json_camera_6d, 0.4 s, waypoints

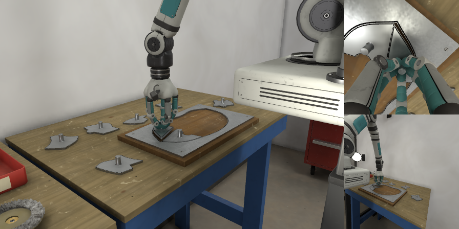R -33 29 924, 2 95 32, -46 -28 84, 9, tips 0 -13 147, 12 -4 148, 8 10 147, -7 10 147, -11 -4 147. Base. Camera 380, -1 -95 -32
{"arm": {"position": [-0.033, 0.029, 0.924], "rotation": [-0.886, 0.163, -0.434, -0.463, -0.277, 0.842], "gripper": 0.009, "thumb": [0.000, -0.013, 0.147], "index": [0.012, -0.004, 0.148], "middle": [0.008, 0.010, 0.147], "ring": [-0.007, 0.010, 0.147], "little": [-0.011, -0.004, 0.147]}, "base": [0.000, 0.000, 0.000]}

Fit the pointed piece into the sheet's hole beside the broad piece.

{"arm": {"position": [-0.034, 0.031, 0.925], "rotation": [-0.890, 0.162, -0.426, -0.455, -0.278, 0.846], "gripper": 0.000, "thumb": [0.000, -0.004, 0.142], "index": [-0.002, 0.001, 0.139], "middle": [0.000, 0.000, 0.140], "ring": [0.001, -0.002, 0.139], "little": [0.002, 0.001, 0.140]}, "base": [0.000, 0.000, 0.000]}
